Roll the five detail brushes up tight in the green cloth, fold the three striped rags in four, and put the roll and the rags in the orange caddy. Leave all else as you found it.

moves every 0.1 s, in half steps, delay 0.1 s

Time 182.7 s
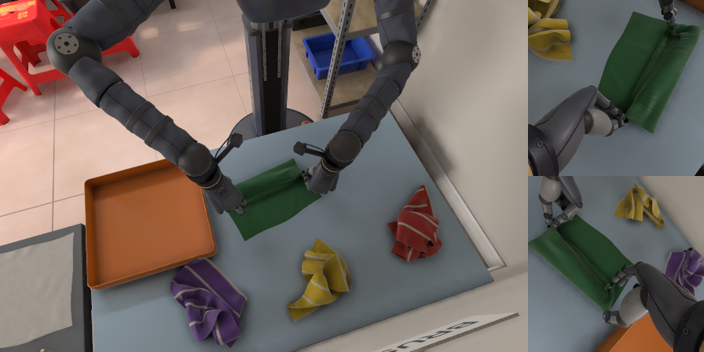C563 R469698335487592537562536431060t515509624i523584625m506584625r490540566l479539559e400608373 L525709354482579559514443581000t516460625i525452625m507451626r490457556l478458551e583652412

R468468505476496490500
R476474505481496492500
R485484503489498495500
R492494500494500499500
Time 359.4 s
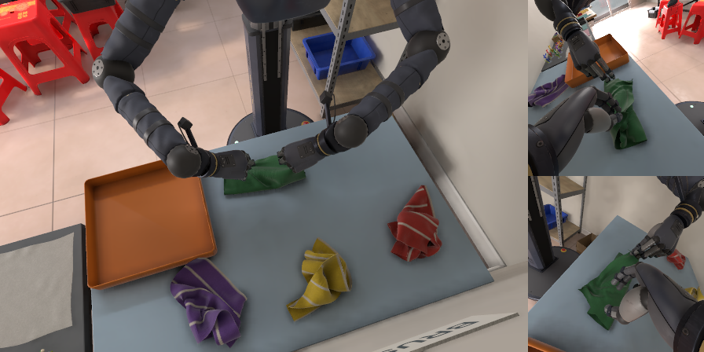C563 R471695353494598518596500530042t515518624i524577625m506574625r490540565l478539559e401641391 L513693360492595530596499530000t519448622i523433625m506445625r490457556l478458550e595640407

R503516533485500494500
R501520531486500497500
R502524527490500498500
R502526525493500496500
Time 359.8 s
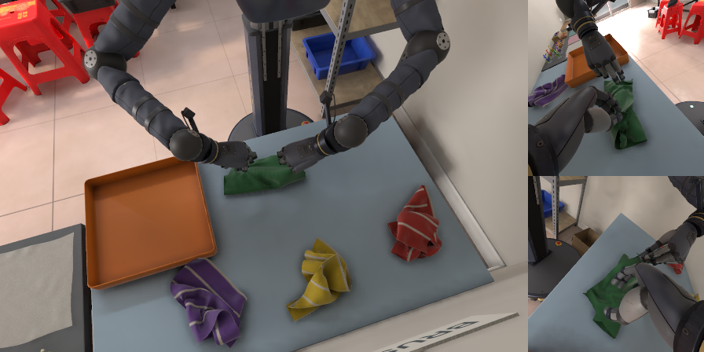C563 R472699360497600507596501530045t515517624i524577625m506577625r490540566l478539560e395640398 L513693360492595530596499530000t519448622i523433625m506445625r490457556l478458550e595640407

R503526523493500496500
R501524523492500498500
R502518519494500499500
R501514515496500499500
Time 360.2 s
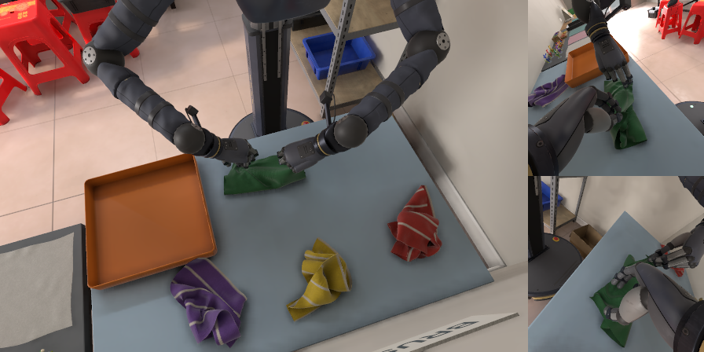C563 R473704365499600502596500530045t515517624i524577625m506577625r490540566l478539560e392640402 L513693360492595530596499530000t519448622i523433625m506445625r490457556l478458550e595640407

R502508509
R501506504498500500500
hold
hold
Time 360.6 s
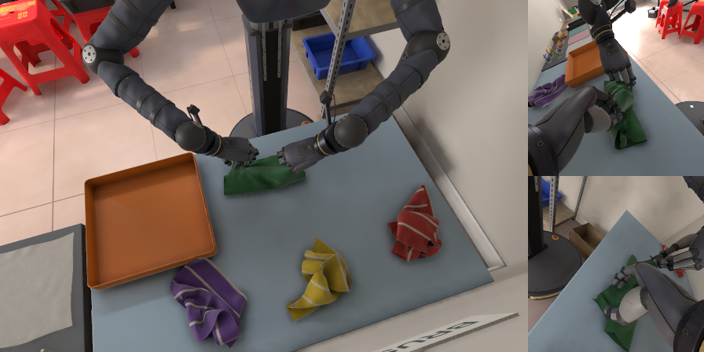C563 R473706366500600500596500530045t515517624i524577625m506577625r490540566l478539560e392640404 L513693360492595530596499530000t519448622i523433625m506445625r490457556l478458550e595640407

hold
R500502500500502500500t500503500i500499500
R502504500500504500500t500508500i499497500m500497500r500500499l501500499
R504508501500508500500t500503500i500499500m500499500r500500501l501500500
R506510501500512498500t500507499i500496500m500496500r500500499l501500499
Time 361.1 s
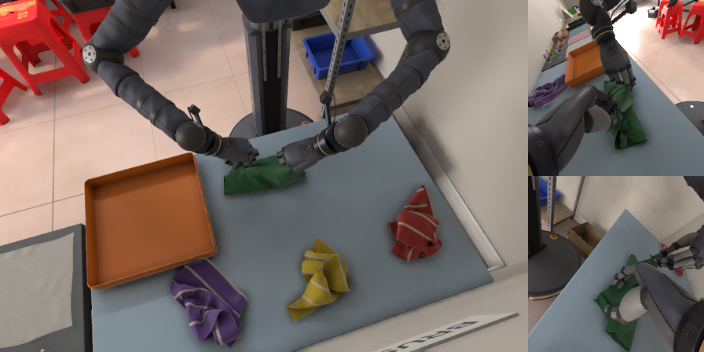C563 R473707366500600500596500527039t515521624i523575625m506576625r490540565l479539559e392640404 L513693360492595530596499530000t519448622i523433625m506445625r490457556l478458550e595640407

R506514501500514498500t500497500i500499500m500499500r500500501l500500501
R506516501500516500500t500497500
R504514499500516500500i500501500
R504512499500512500500
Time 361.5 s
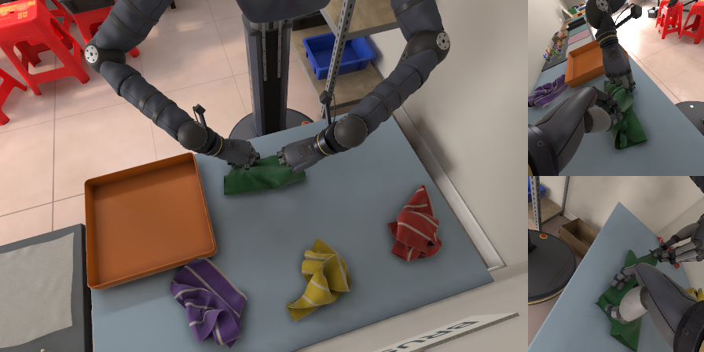C563 R475710366500600500599500517038t515520624i523574625m506574625r490540566l479539560e392641406 L513693360492595530596499530000t519448622i523433625m506445625r490457556l478458550e595640407

R502508500500508500500
R502504500
R502502500500502500500
hold
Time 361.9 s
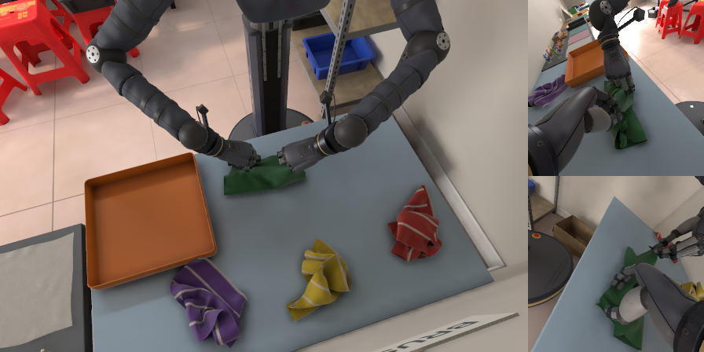C563 R475711366501600500599499512040t515519624i524574625m506574625r490540566l479539560e392642408 L513693360492595530596499530000t519448622i523433625m506445625r490457556l478458550e595640407

R500500500
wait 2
R500502500
R500504500
R500504500
R500504502
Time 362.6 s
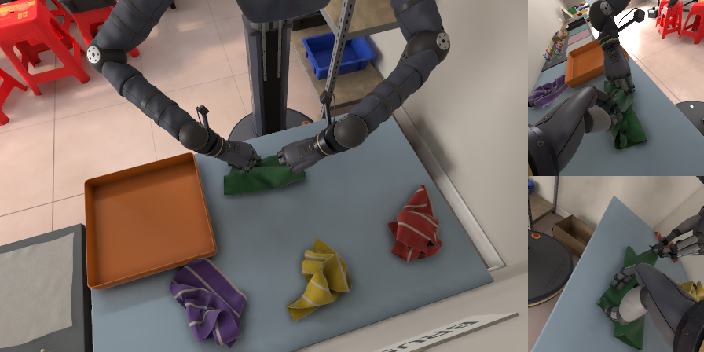C563 R475712366501600500599499511040t515519624i524574625m506574625r490540566l479539560e392643408 L513693360492595530596499530000t519448622i523433625m506445625r490457556l478458550e595640407

R501506502
Rt500504500i500496500m500496500
Rt500505500i500495500
R500506500m500496500
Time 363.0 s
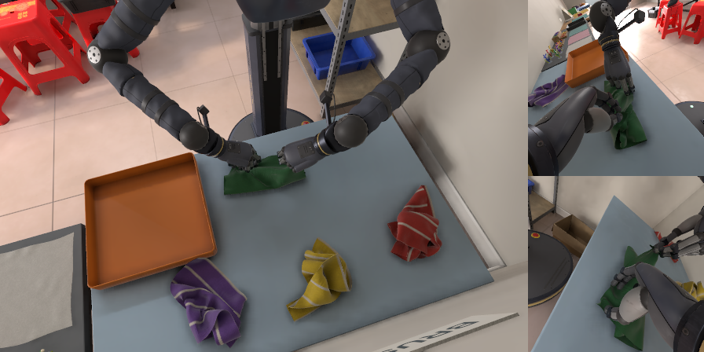C563 R475712366501600500599499511039t515519624i524573625m506573625r490540566l479539560e392643408 L513692361492595530596499530000t519448622i523433625m506445625r490457556l478458550e595640407

Rt500504500i500495500m500496500
Rt500504500i500495500m500496500
Rt500504500i500495500m500496500
Rt500504500i500495500m500496500
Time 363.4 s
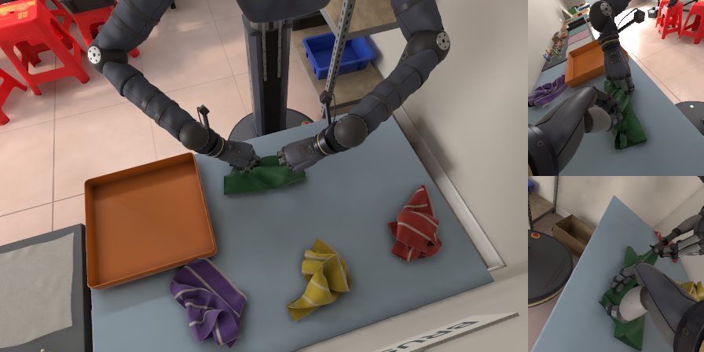C563 R475712366500600500599499511030t515523624i524568625m506568625r490540566l479539560e392643408 L513693361492595530596499530000t519448622i523433625m506445625r490457556l478458550e595640407

Rt500504500i500495500m500496500
Rt500504500i500495500m500496500
Rt500505500i500494500m500496500
R498506501t500505500i500494500m500496500
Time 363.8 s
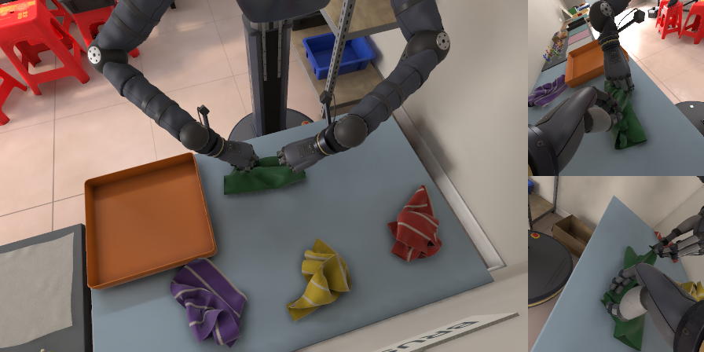C563 R475712366501600500599499511021t515527624i524563626m506563625r490540566l479539560e392643408 L513693361492595530596499530000t519448622i523432625m506445625r490457556l478458550e595640407

R498506501t500505500i500493499m500495500
R498506501500500502500t500505500i500492499m500495500
Rt500505500i499498499m500495500
Rt500505500m500495500
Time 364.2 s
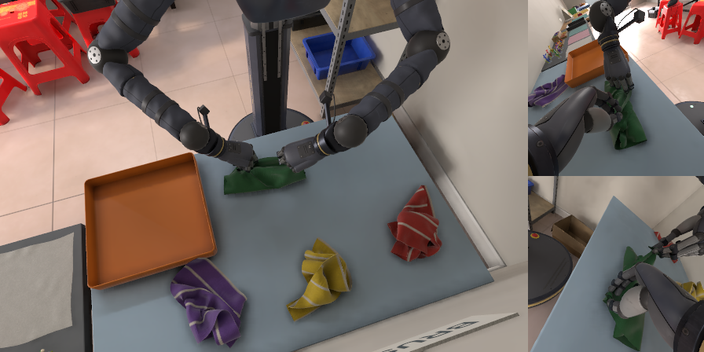C563 R476712366501600500599499511011t515532624i525558626m506558625r490540566l479539560e392643408 L513693361492595530596499530000t519447622i523431625m506445625r490457556l478458550e595640407

Rt500505500m500495500
Rt500505500m500495500
Rt500505500m500495500
Rt500506500m500494500
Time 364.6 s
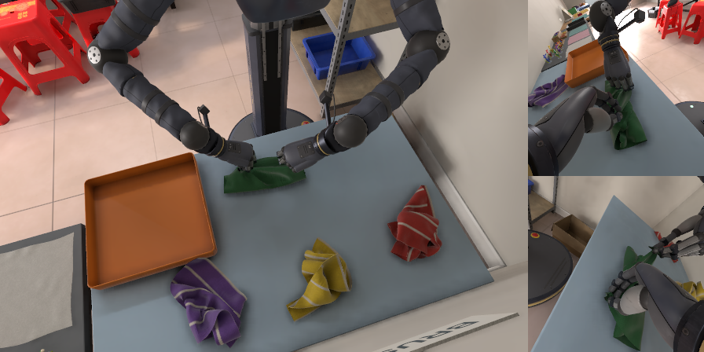C563 R475712366500600500599500511003t515537625i523559625m506553626r490540566l479539560e392643408 L513693361492595530596499530000t519447622i523431625m506445625r490457556l478458550e595640407

Rt500507500
Rm500499499
Rt501509497i500497499m499495497r500500499l500500499
Rt501515494i499494498m499492496r500500497l500500497
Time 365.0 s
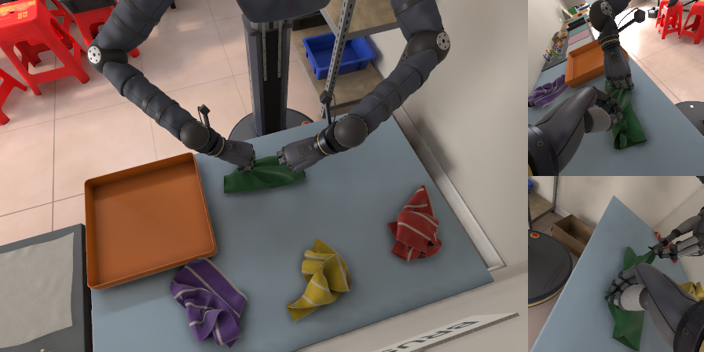C563 R476712366501600500599499511001t515539626i523558625m507551627r490540566l479539560e392643408 L513693361492595530596499530000t519447622i523431625m506445625r490457556l478458550e595640407

R498506501t501518493i499492498m498489495l501500497
Rt501518493r500500497
Rr500500497l501501497
R500506500
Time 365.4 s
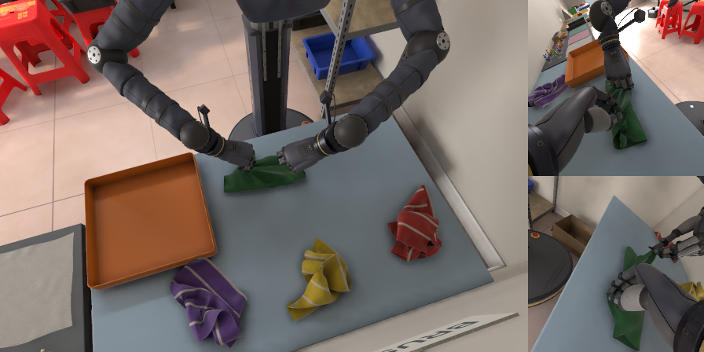C563 R475712366500600500599500511000t516545624i523554624m505550626r490540563l479539557e392643408 L513693360492595530596499530000t519447622i523431625m506445625r490457556l478458550e595640407

Rr500500497
R500506500r500500497l500500498
Rl500500498
R500508500r500501497l500500498
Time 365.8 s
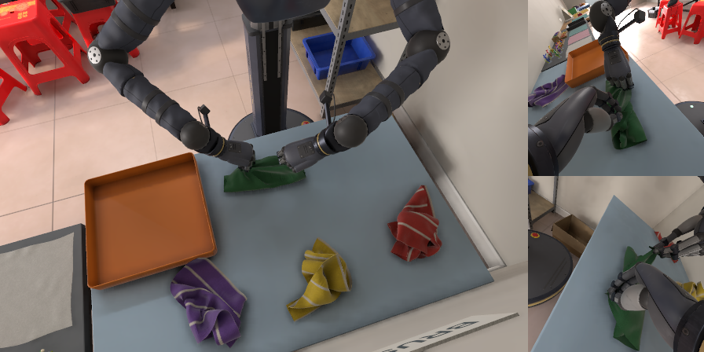C563 R476712366500600500599500511000t516546623i523555625m504549626r490540559l479540554e392643408 L513693361492595530596499530000t519447622i523431625m506445625r490457556l478458550e595640407

R500506500m501492496l500501498
R502506500
Rr500501499
Rl500501499
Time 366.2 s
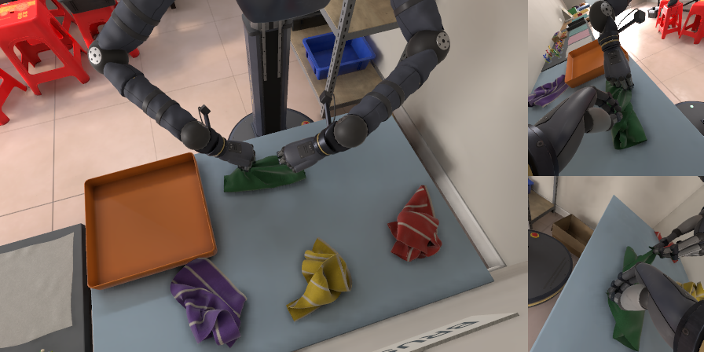C563 R476712366500600500599500511000t517546624i523555625m506548625r490541557l478541552e393643408 L513693360492595530596499530000t519447622i523431625m506445625r490457556l478458550e595640407

R500506502r499501499
Rr499501499
R501506502r499501499
hold
R501506502
Rr500501500
R501506502
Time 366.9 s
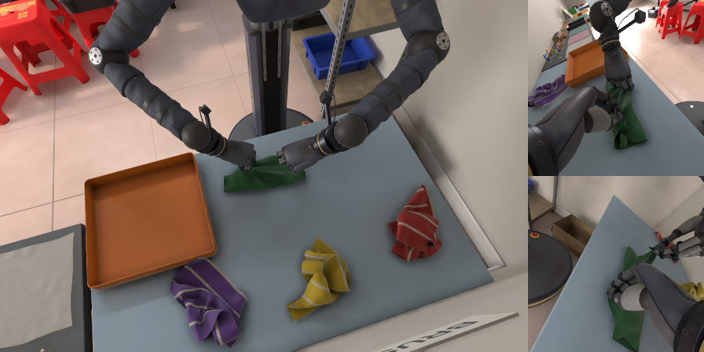C563 R476712366500600500599500511000t517546624i523554625m506547625r490543556l478542551e393643407 L513693360492595530596499530000t519447622i523431625m506445624r490457556l478458550e595640407

hold
R502508500
R502506500
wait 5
R500504500
R500498500
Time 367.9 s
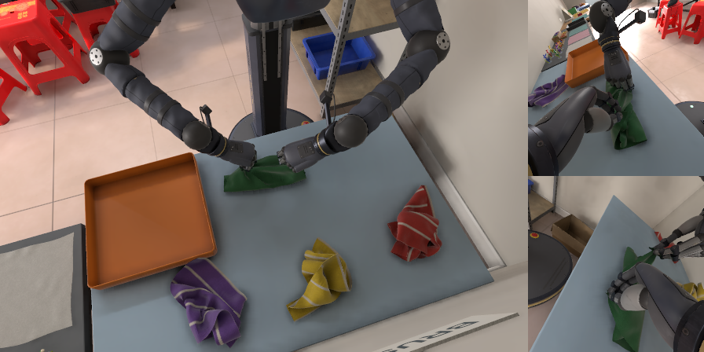C563 R477712366500600500599500511000t517546624i523554625m506547625r490543556l478542551e393644407 L513693361492595530596499530000t519447622i523431625m506445624r490457556l478458550e595640407

R499492498502498500500
R499484494504496501500
R498478489506494501500 L500500500
R499474487508494502500
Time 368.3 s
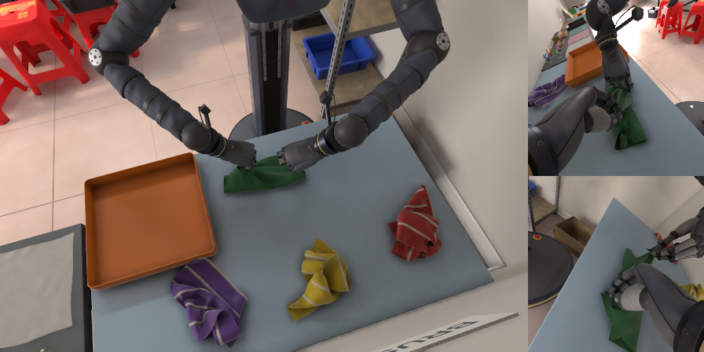C563 R477710366500600502599500513000t516547623i524555625m506546625r490543556l478542551e393643406 L513693360492595530596499530000t519447622i523431625m506445624r490457556l478458550e595640407

R497474485508494502500
R498476483510494502500
R497478479511494505500
R498478475511492505500
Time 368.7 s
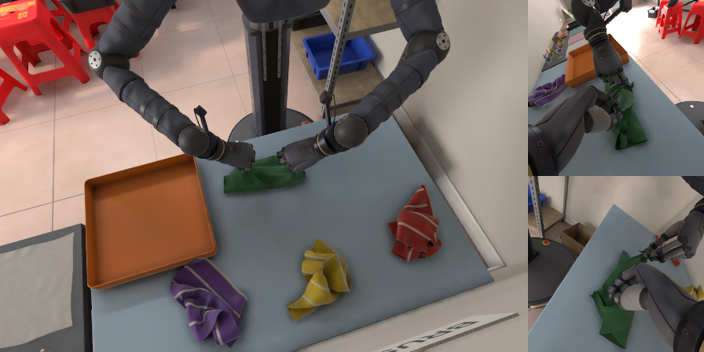C563 R476704362498600509598501518000t517547623i524555625m506545624r490543556l478542551e395643402 L513693360492595530596499530000t519447622i523431625m506445624r490457556l478458550e595640407

R498480475512492503500m499499498
R498480475514494501500
R496480472514494503500t499502499i499498499m500502500r500501498l500501499
R496480472514494503500t499499500i500499499m501503500r500500501l500500501
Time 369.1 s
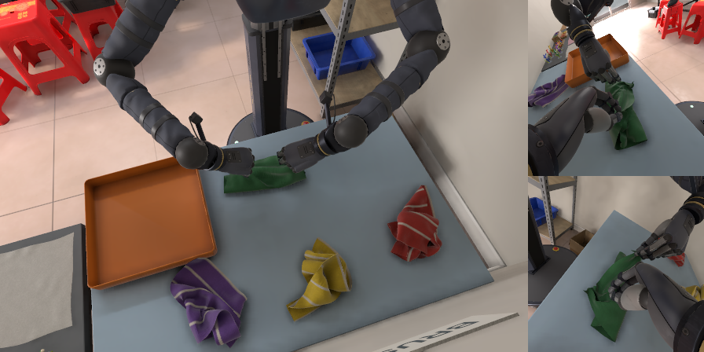C563 R475700357495598518597500523000t517548623i524556625m505546624r490543556l478542551e399643396 L513693360492595530596499530000t519447622i523431625m506445624r490457556l478458550e595640407

R498482475512494503500i500499500m500502501r500499502l501499502
R499484477512494503500m500502501r500498504l501498503
R498486481510494502500
R497488485508494502500r500499502l501499502
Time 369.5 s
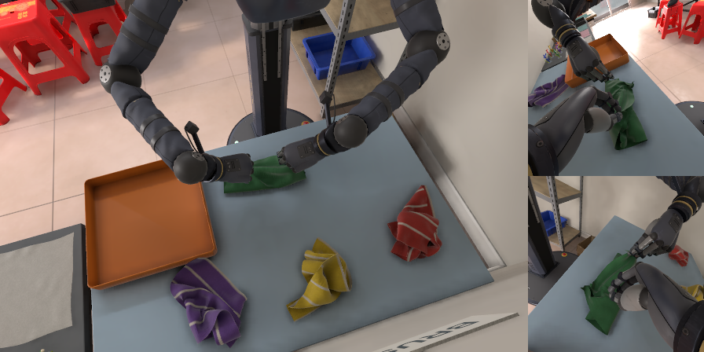C563 R474696352492596527596500527000t517547623i524557626m505547624r490542558l478541553e405643389 L513693360492595530596499530000t519447622i523431625m506445624r490457556l478458550e595640407

R498492489m500502501
R499496494t499499500r500500501
R500498498502500500500
Ri499498499
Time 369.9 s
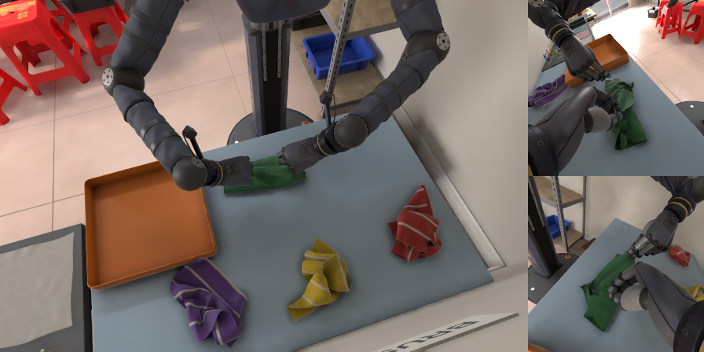C563 R474694350491595529596500530000t517547623i524557626m505547624r490541560l479540554e407643386 L513693360492595530596499530000t519447622i523431625m506445624r490457556l478458550e595640407

R500500500
hold
hold
R500502502498502501500t499499500m499503501
R499502506496504501500t499492501i500503500m500509502r500500502l500500501
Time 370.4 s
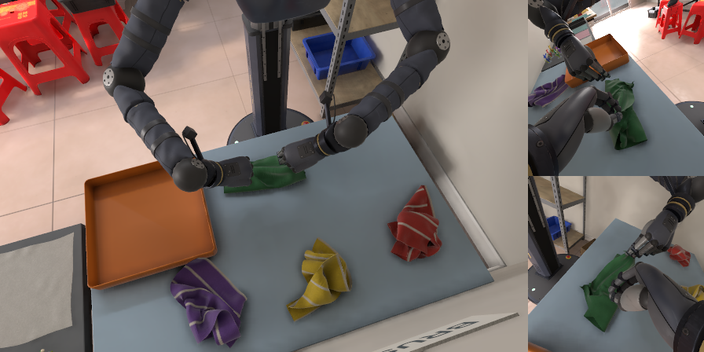C563 R474694350491595530596500529000t517547623i524557625m505547624r490541560l479540554e408643386 L513693360492595530596499530000t519447622i523431625m506445624r490457556l478458550e595640407

R500504510494510501500t499480502i501512501m500518503l501499502
R501508513492514500500t499474501i500515500m500522502r500501503l501498503
R500510518490518500500t499477500i500515500m500519500r500500502l500498503
R499512522488520499500m500513499r500500502l500500502
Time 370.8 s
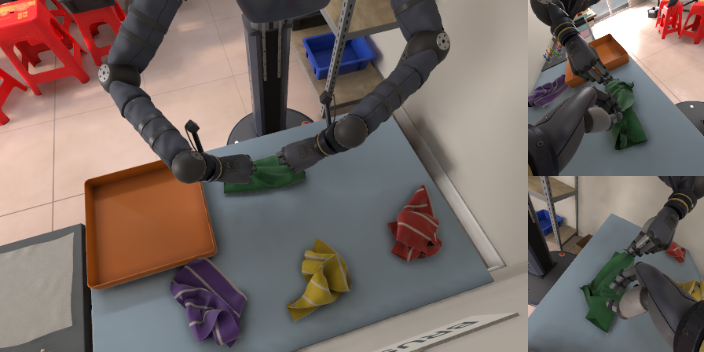C563 R474696352493596525598502522026t516527624i524569626m505566626r490542563l479539557e404643389 L513693360492595530596499530000t519447622i523431625m506445624r490457556l478458550e595640407

R498512524488522499500t499494500r500500502l500500501
R498514524486524499500m501503500r500500502l500501501
R500514525486524499500t500501501m501500500r500499501
R500514525486524499500r500499501
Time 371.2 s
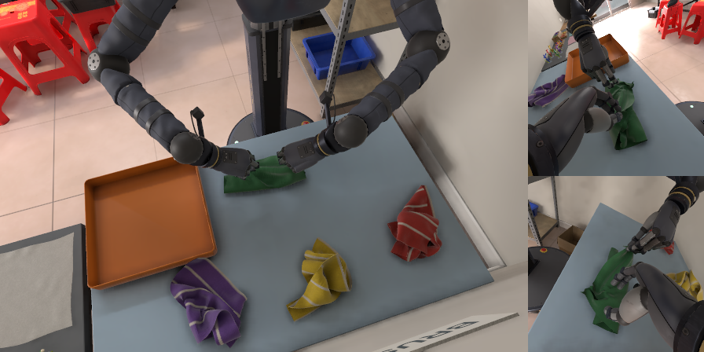C563 R474699357497599517600503504043t515517624i524575626m506576626r490542565l479539559e396641397 L513693360492595530596499530000t519447622i523431625m506445624r490457556l478458550e595640407

R500514527486524499500t500501500l500500501
R500514525485524501500
R500514525488522499500
R501518523490520500500
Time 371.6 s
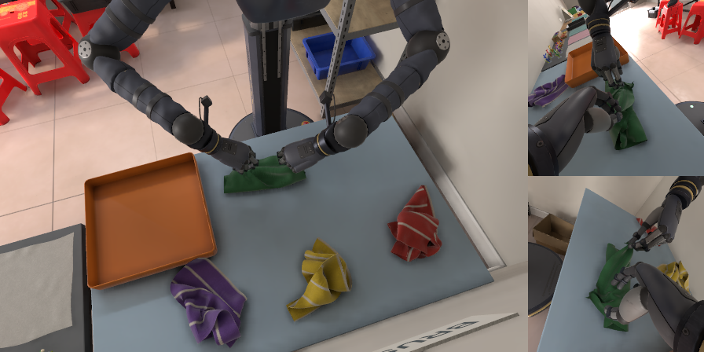C563 R474702362499600506599502486042t515518624i524575626m506575626r490541566l478539560e390638406 L513693360492595530596499530000t519447622i523431625m506445624r490457556l478458550e595640407

R501522521490518500500
R502524517492514500500
R501526515496510499500
R500526510498508500500
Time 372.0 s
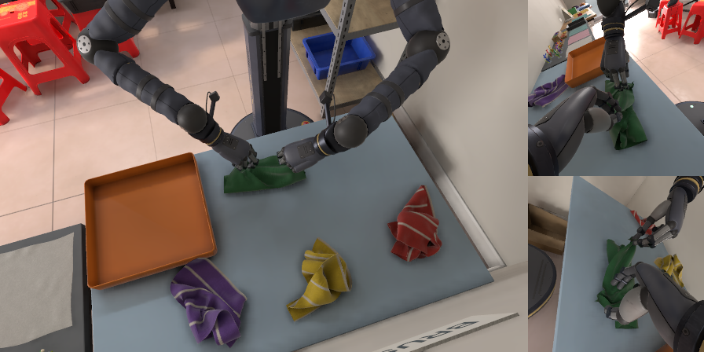C563 R475707366500600500597500474042t515518624i524575626m506575626r490541566l478539560e387638412 L513693360492595530596499530000t519447622i523431625m506445624r490457556l478458550e595640407

R501522506500506500500
R501518504500504500500
R501512504
R500506502
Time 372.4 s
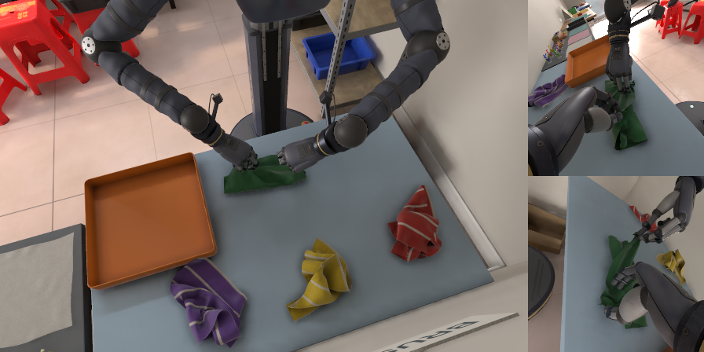C563 R475711367500600500595500470042t515518624i524575626m506575625r490541566l478539560e388640414 L513693360492595530596499530000t519447622i523431625m506445624r490457556l478458550e595640407

R500502500
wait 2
Rm500501500
hold
R500502500
hold
R500502500m501501499
R500502500t500504500i500495500m500495500
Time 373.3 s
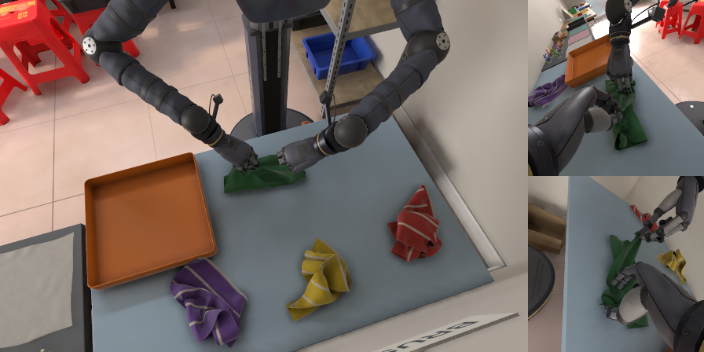C563 R475712367500600500595500470042t515518624i524575626m506575625r490541566l478539560e388641415 L513693360492595530596499530000t519447622i523431625m506445624r490457556l478458550e595640407

hold
Rt500504500i500494500
Rt500504500i500494500m500495500
Rt500504500i500494500m500495500
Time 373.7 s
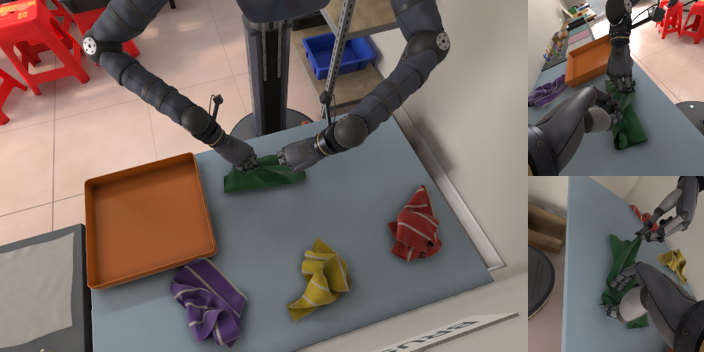C563 R475712367500600500595500470033t515522624i524569626m506571625r490541566l478539560e388641415 L513693360492595530596499530000t519447622i523431625m506445624r490457556l478458550e595640407

Ri500494500m500495500
Rt500504500i500494500m500495500
Rt500504500i500494500m500495500
R500502500t500504500i500493500m500495500
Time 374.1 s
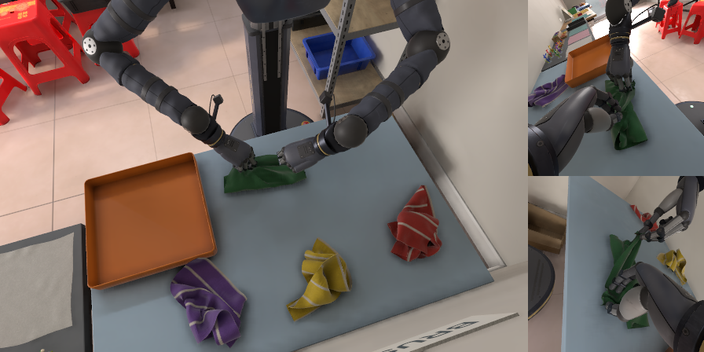C563 R475712367500600500595500470022t515526624i524563626m506565625r490541566l478539560e388641415 L513693360492595530596499530000t519447622i523431625m506445624r490457556l478458550e595640407

R500504500t500504500i500493500m500495500
Rt500504500i500493499m500495500
R498506501t500504500i500492499m500495500
Rt499505500i499492499m500495500
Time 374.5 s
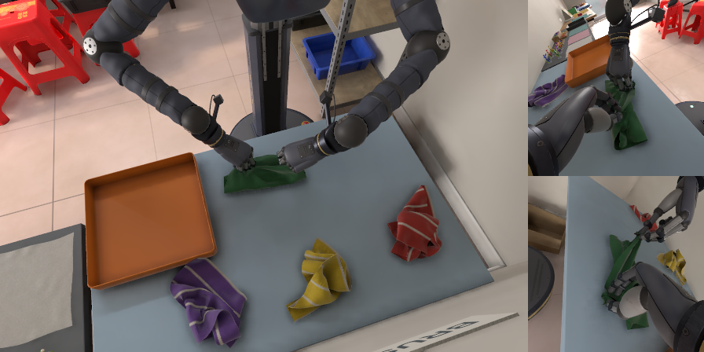C563 R475712367500600500595500470011t516531624i524556626m506559626r490541566l478539560e388641415 L513693360492595530596499530000t519447622i523431625m506445625r490457556l478458550e595640407

Rt499505500m500494500
Rt500505500i499493498m500494500
Rt500505500m500494499
Rt500506500m500494500
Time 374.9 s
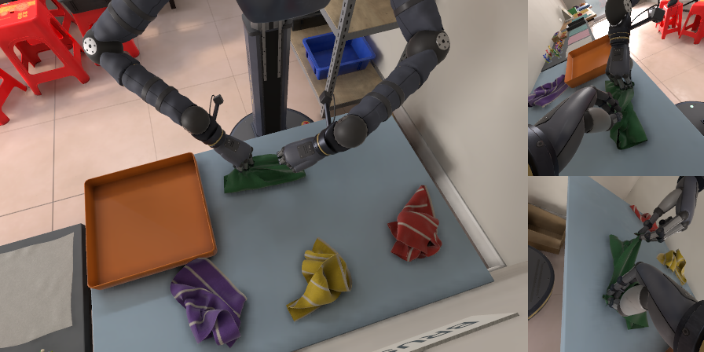C563 R475712367500600500595500470000t515536625i524549625m506552626r490541566l478539560e388641415 L513693360492595530596499530000t519447622i523431625m506445625r490457556l478458550e595640407

Rt500506500
Rt501505499i499499500m500497499
Rt501512496i498495498m499494497r500500498l501500498
Rt502518494i497492497m499491495r500500497
R498506501t502519493i497491496l501500497
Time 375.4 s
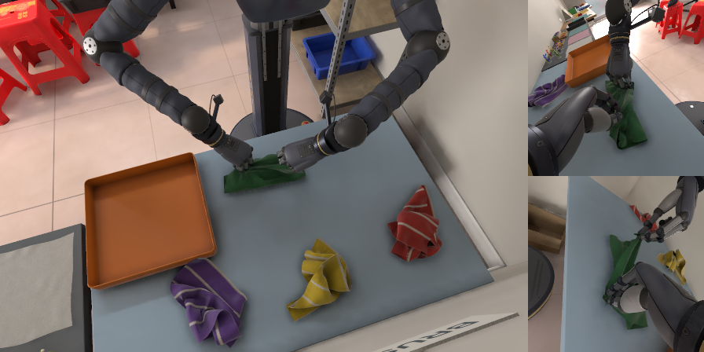C563 R475712367500600499595500470000t515537625i524549625m507550626r490541565l479539560e388641415 L513693360492595530596499530000t519447622i523431625m506445625r490457556l478458550e595640407

Rr500500497l501500497
Rr500500497
Rl501500498
Rr500500497l500500498
R500504502l500500498
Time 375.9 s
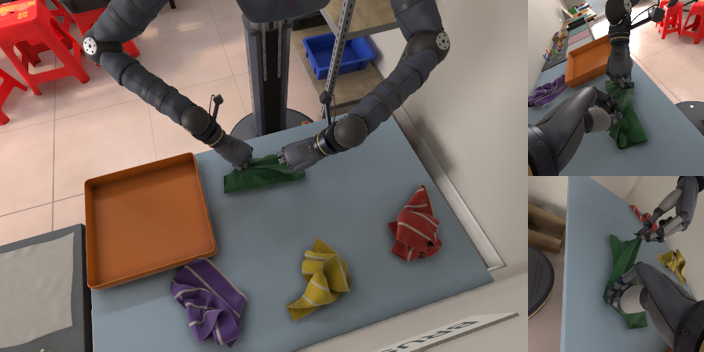C563 R475712367500600499595500470000t515537625i525549625m508550626r490540561l480539555e388641415 L513693360492595530596499530000t519447622i523431625m506445625r490457556l478458550e595640407

Rr500501497l500500498
R500506502l500501498
Rr499501498
Rr499501498
Rl500501499
Rr500501499
Rr500501499l500501499
Rl500501499
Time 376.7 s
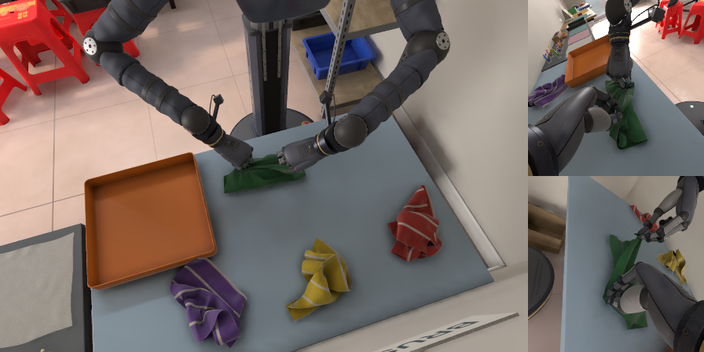C563 R475712367500600499595500470000t515537625i525549625m508550626r490542556l478541551e388641415 L513693360492595530596499530000t519447622i523431625m506445625r490457556l478458550e595640407

hold
R500504502r500501500
hold
R500506500
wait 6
R500504502
hold
hold
R500502500
R500496500502500500500
R500492498504498501500
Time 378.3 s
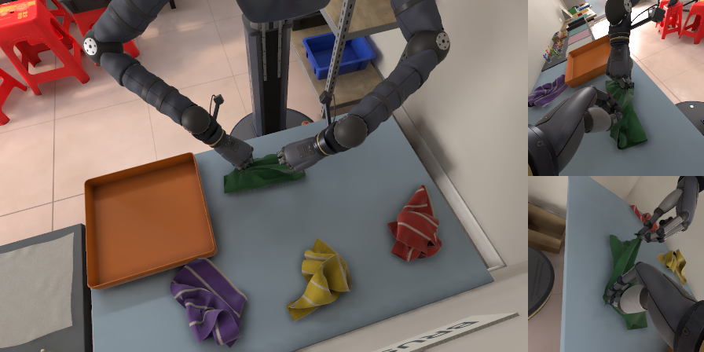C563 R475712367500600500595500470000t515537625i525549625m508550626r490543556l478542551e388641415 L513693360492595530596499530000t519447622i523431625m506445625r490457556l478458550e595640407

R501486494504494501500
R502482490504492501500
R502478490506492501500
R503476488506492501500
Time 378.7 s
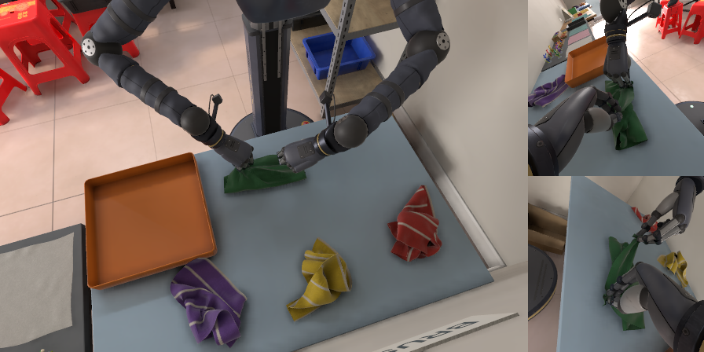C563 R475709366499600502596501473000t515537625i525549625m508550626r490543556l478542551e389640412 L513693360492595530596499530000t519447622i523431625m506445624r490457556l478458550e595640407

R504478484508490502500
R500480482510488500500
R501480480510486500500
R499482479510486500500
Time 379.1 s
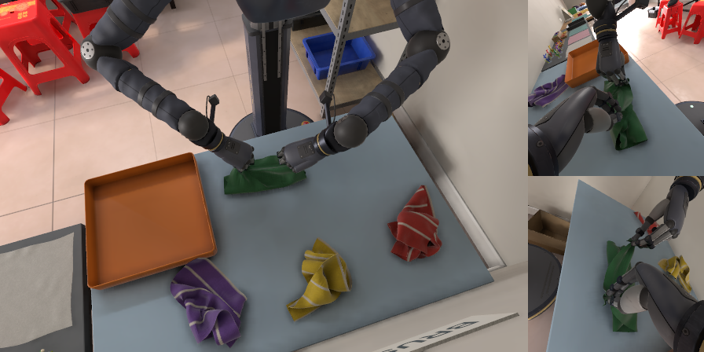C563 R476704363498600508598504481000t515537625i525549625m508550626r490543556l478542551e390640407 L513693360492595530596499530000t519447622i523431625m506445624r490457556l478458550e595640407

R499484479512486501500
R499484479512486501500
R499484477510486500500
R499484477510486500500
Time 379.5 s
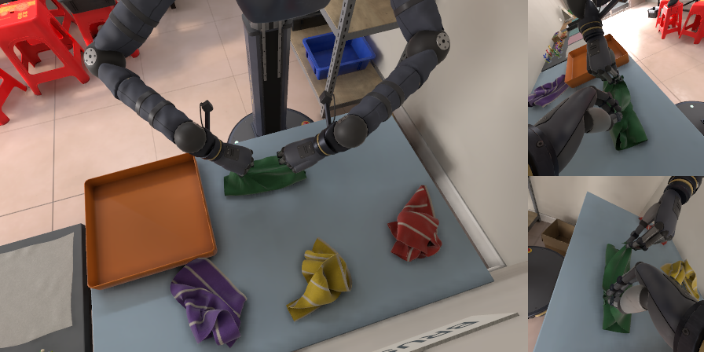C563 R475701359496599516600505492000t515537625i525549625m508550626r490543556l478542551e394640401 L513693360492595530596499530000t519447622i523431625m506445624r490457556l478458550e595640407

R499482477512486501500
R499484477512486503500
R499484479510486502500
R498486481510486500500
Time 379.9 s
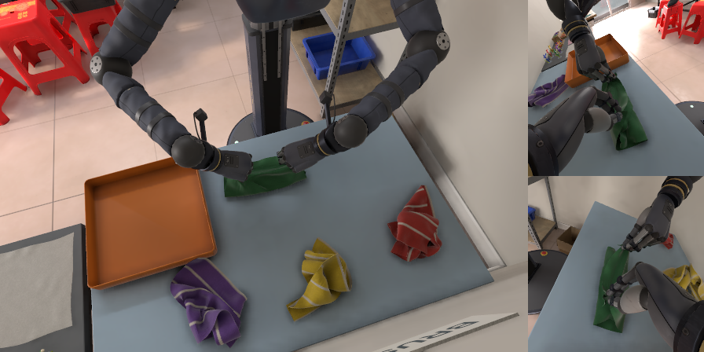C563 R475697354493597524600506503000t515537625i525549625m508550626r490543556l478542551e399642394 L513693360492595530596499530000t519447622i523431625m506445624r490457556l478458550e595640407

R500488484508490500500
R501492488506492501500
R499494494504494501500
hold
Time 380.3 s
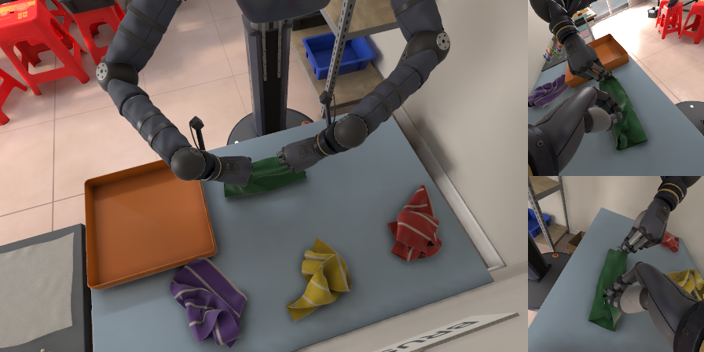C563 R475694351491595529599506512000t515537625i525549625m508550626r490543556l478542551e404642389 L513693360492595530596499530000t519447622i523431625m506445624r490457556l478458550e595640407

hold
R500500500
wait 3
R500498498 L500500498
R501498494 L503498497
